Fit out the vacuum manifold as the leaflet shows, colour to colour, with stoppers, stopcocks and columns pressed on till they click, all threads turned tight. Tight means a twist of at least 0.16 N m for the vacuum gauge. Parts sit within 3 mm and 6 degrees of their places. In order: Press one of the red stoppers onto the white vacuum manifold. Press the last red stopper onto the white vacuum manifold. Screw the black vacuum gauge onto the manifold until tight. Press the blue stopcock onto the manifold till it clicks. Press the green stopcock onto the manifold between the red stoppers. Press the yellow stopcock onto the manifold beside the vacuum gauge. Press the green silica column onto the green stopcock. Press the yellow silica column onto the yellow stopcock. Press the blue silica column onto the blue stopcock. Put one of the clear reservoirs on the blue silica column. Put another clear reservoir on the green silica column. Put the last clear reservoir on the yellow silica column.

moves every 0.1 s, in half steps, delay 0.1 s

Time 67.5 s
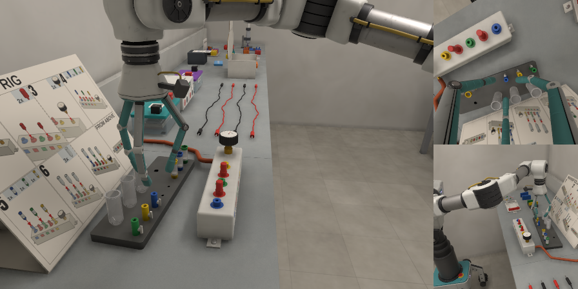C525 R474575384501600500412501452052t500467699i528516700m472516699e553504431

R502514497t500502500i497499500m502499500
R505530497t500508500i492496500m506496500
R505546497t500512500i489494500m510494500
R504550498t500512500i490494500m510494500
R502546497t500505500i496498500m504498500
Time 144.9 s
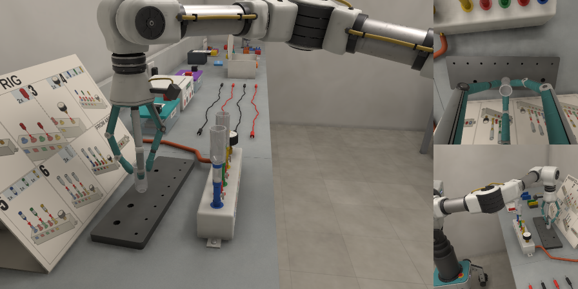C525 R464581397500600500434500425023t500482699i515509700m484509699e551510431

R522426502t500513495i483490493m517491494
R541400507
R564384513m516490494e541446538
R586384517t500511497e554442551
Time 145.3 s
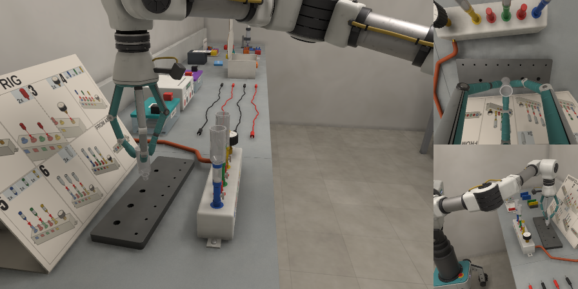C525 R468570398500600500434500425020t500485698i514509699m485509699e553507432

R603390521i484489494
R615400523
R622410526m517492494
R630422527
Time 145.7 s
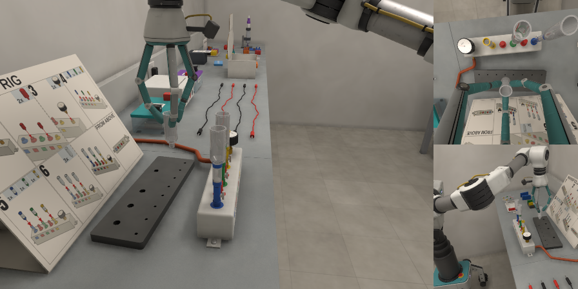C525 R483553402499600500434499425020t500484699i514508699m485508699e564498442

R627440527e586484569
R618462525e579490561
R593490518
R564512510
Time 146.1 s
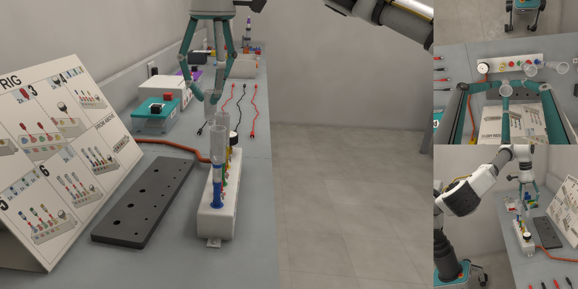C525 R503544406499600500434499425020t500484699i514508699m485509699e577494453

R533516503
hold
hold
hold
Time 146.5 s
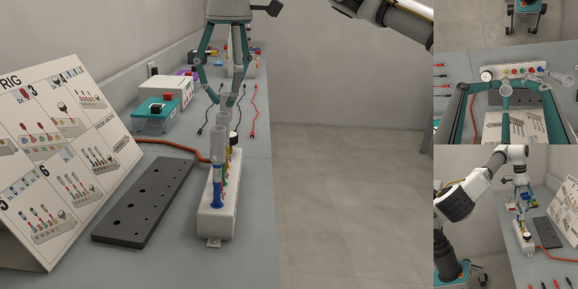C525 R509546407499600500434500425020t500484699i514508699m485509699e583495457

hold
R502498497
R502502497
R504504495
R502508497
R502510497
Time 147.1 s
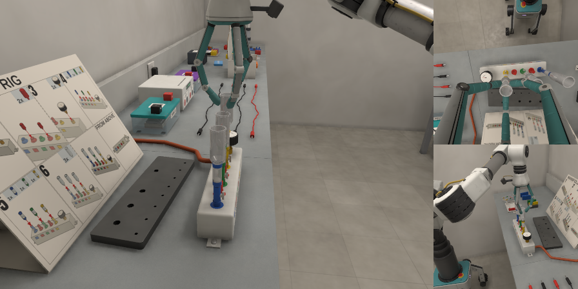C525 R509547407500600500434500425020t500484699i514508699m485509699e583496458

R502512497
R504512498
R504512498
R504510498
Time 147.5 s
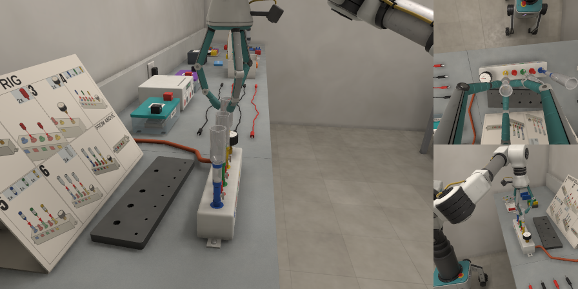C525 R509549407500600500434500425020t500484699i514508699m485509699e583497458

R504506498
hold
hold
hold
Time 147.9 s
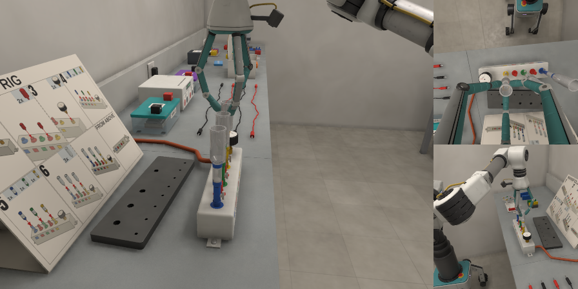C525 R509550407500600500434500425020t500484699i514508699m485509699e583497459

Rt500509497i488493495m512493495
R501498498t500503499i496498499m504498499
Rt500499500i501500500m499500500
Rt500499500i501500500m499501500
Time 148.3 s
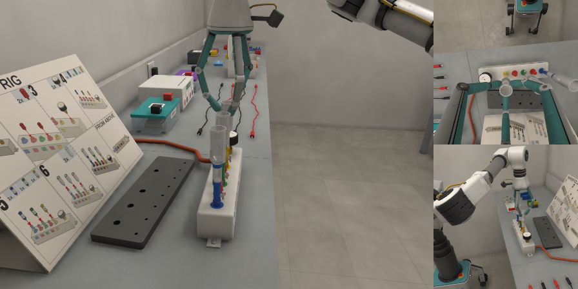C525 R509551407500600500434500425022t500483699i515509699m484509699e583497459

Rt500498500i501500500m499501500
Rt500498500i502501500m498501500
R502498497t500494500i506503500m496503500
Rt500494500i506503500m495503500
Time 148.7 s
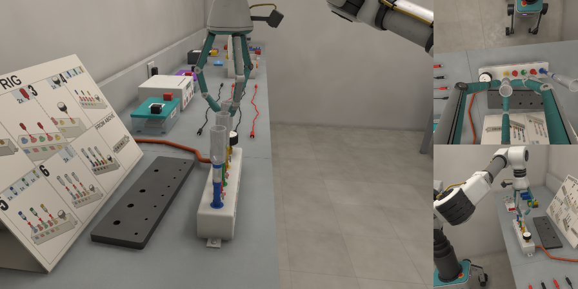C525 R509551407500600500434500425027t500481699i517510699m482511699e583497459

Rt500495501
Ri502501500
hold
R501494498m499500501
R501488498
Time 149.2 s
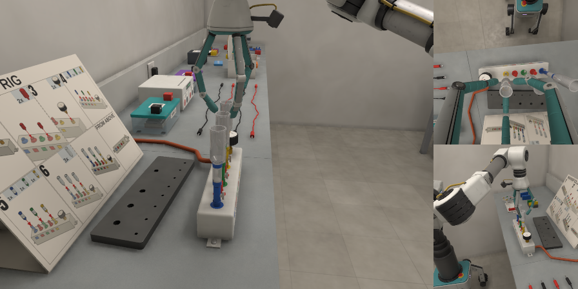C525 R509551407500600500434500425039t500474700i522513700m478513699e583497459

R502470497
R505450497t500499500
R514424496
R528406494e515460491
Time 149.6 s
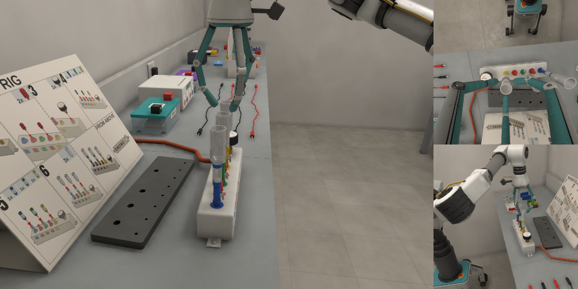C525 R510546407500600500434500425040t500474700i523513700m477513700e583496458

R556410491e537448499
R578428488e552452508
R588454489e559470519
R583478489
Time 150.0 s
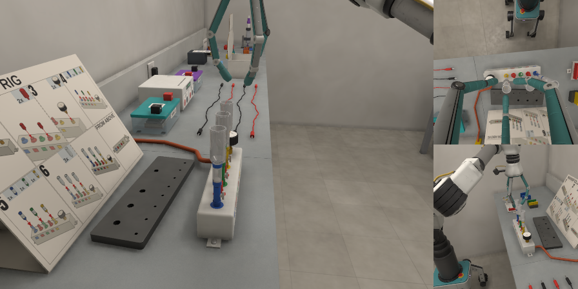C525 R520532406499600500434500425040t500473700i523513700m477513700e590488458

R557494492
R532498495
hold
hold
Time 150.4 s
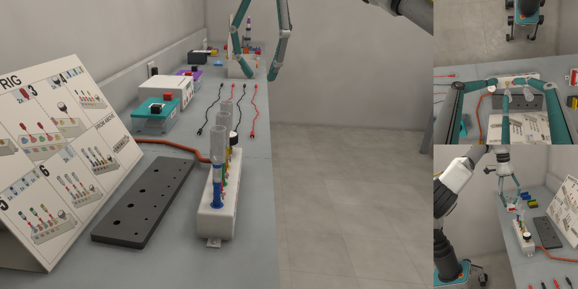C525 R526532405499600500434500425040t500473700i523513700m477513700e594487460

hold
hold
hold
hold
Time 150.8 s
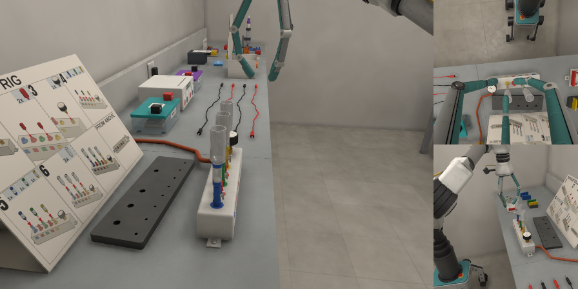C525 R527532405500600500434500425040t500473700i523513700m477513700e595487460

hold
hold
hold
hold
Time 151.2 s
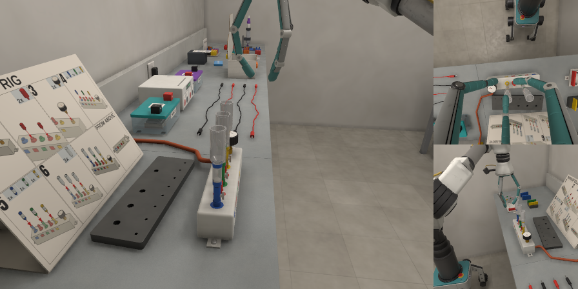C525 R527532405500600500434500425040t500473700i523513700m477513700e595487460

done
